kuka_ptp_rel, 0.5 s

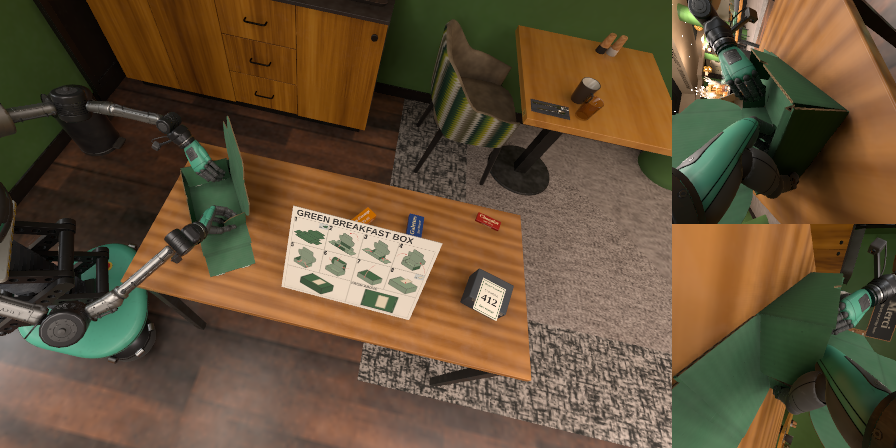R joints 59 30 -42 78 70 -45 -96, 717 -117 30, 81 0 -59, -8 99 -11, 0, tips 17 37 123, 25 50 124, 4 50 124, -12 49 121, -28 50 109. L joints 80 34 -67 71 87 -49 -76, 700 109 37, 56 4 -83, 1 100 5, 37, tips 15 -20 125, 21 -73 126, 4 -73 125, -12 -73 122, -28 -75 109. Torso joints 169. Base. Camera 792 -729 1065, 23 43 -87, 94 -32 9

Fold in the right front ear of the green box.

R: PTP_REL {A1 1.50, A2 -0.75, A3 -0.43, A4 -1.91, A5 0.67, A6 -3.50, A7 2.23}
L: PTP_REL {A1 0.01, A2 -0.06, A3 0.00, A4 -0.11, A5 0.02, A6 -0.02, A7 -0.05}
L: GRIP(37.1)
